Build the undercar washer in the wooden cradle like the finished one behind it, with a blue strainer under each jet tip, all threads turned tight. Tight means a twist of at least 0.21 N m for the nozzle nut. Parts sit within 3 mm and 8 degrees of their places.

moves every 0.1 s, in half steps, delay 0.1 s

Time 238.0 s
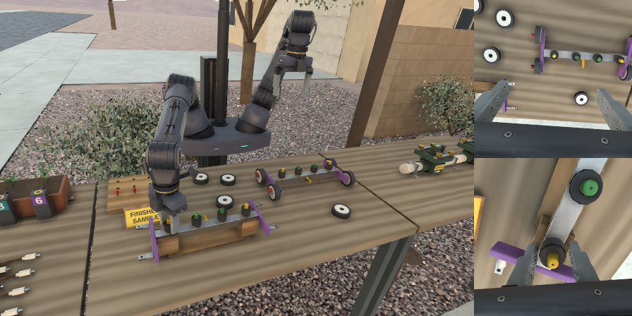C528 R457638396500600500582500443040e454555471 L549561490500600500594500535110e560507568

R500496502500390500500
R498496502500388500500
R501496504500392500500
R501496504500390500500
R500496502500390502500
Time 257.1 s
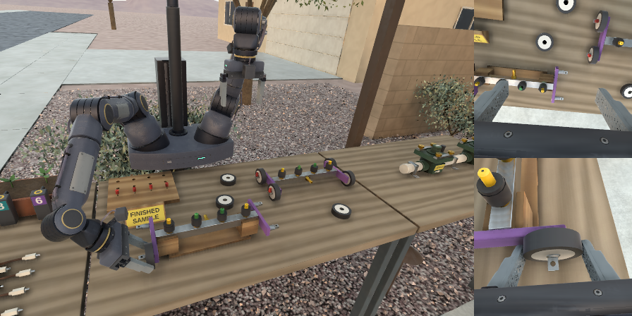C528 R448648376566571526537500407069e400566429 L506563455500600499592500539110e513507533

R483464496 L588544510489480495500
R480454499499500504508 L592546511489478494500
R490446512495496511500 L594548511489478494500
R506444527492492517500 L594550509489478494500
R522450541491492523500 L592550511491478491500
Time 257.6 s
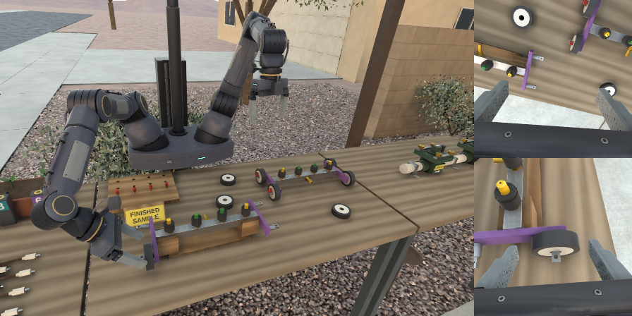C528 R445638376563574525538500407088e399558431 L530576457506599491583500556110e517507540

R530460554488490528500 L594550511491478491500
R535470562486488530500 L592548509491478491500
R538476565484488531500 L592550511491478491500
R538482565484488531500e565448555 L592552511491478491500
R537486563484490529500 L590552509492478489500
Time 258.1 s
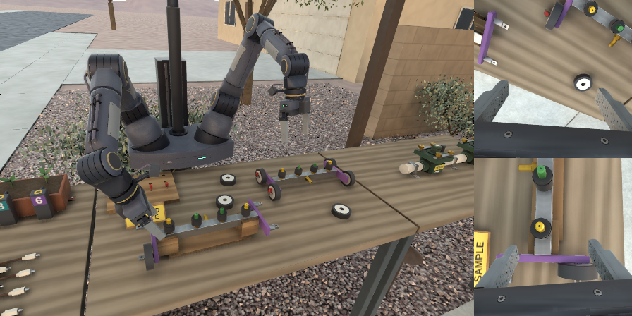C528 R453629390539590520546500411088e411536445 L556591459516598485570500572110e520509539

R540488565482490529500 L590554509492478489500
R538492565482488529500 L586554510492478489500
R538492565482488529500 L582552510492478489500
R540496565482488529500 L576552509493480491500
R539498563482490527500 L560544508495486493500
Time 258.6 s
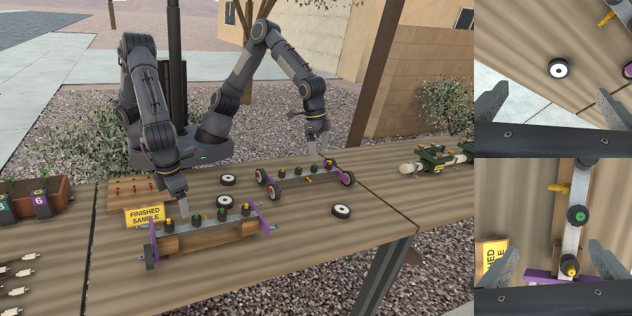C528 R464627408511599507556499417088e427524463 L581607461528594483553500585110e526513530

R539500563482490527500 L543538504497490494500
R537502563480488527500 L525526503499494496500
R537502563480488527500 L512514502500496498500
R537504563479490525500 L504504501
R539508563477490525500
